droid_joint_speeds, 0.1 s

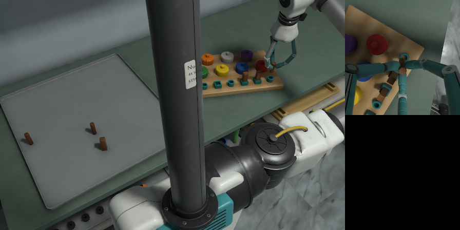R joints 106 96 -80 92 -98 98 16, 449 -622 105, 12 -13 -98, -92 35 -16, 10, tips 0 -12 199, 10 6 200, -10 6 200. Torso joints 217. Base. Camera -164 134 836, 59 -33 -74, -49 -87 0

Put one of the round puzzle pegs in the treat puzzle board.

[0.00, 0.01, -0.06, 0.01, 0.00, -0.06, 0.01, 1.00, 0.000, 0.000, 0.000, 0.000, 0.000, 0.000, 0.000, 0.000, 0.000, -0.001, 0.000, 0.000, 0.00]
